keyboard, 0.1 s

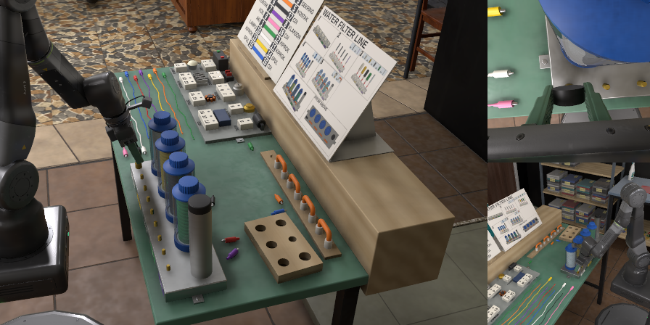R -276 884 1341, 30 95 9, 30 -1 -95, 38. Base. Camera 957, 1 56 83, 100 -2 0

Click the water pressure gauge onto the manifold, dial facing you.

> x10
